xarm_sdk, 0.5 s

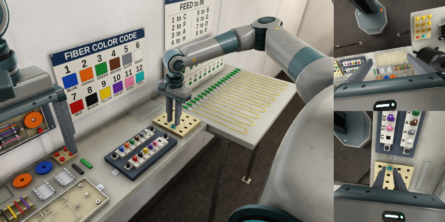R 577 -279 55, 0 0 -100, 100 2 0, 27. L 453 259 317, 0 0 -100, 0 100 0, 128. Base. Camera 98 319 627, 54 -63 -56, -76 -65 0
right.set_servo_cartesian([577.0, -279.0, 55.4, -179.8, -0.1, 91.1])
right.set_gripper_position(183)
left.set_servo_cartesian([453.3, 258.8, 316.9, -179.9, -0.1, -179.9])
left.set_gripper_position(850)
base.move(0.0, 0.0, 0.0)

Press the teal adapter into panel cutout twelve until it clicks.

right.set_servo_cartesian([577.3, -279.5, 53.7, -179.9, 0.1, 91.1])
left.set_servo_cartesian([453.2, 259.4, 316.5, -179.9, 0.0, -179.9])
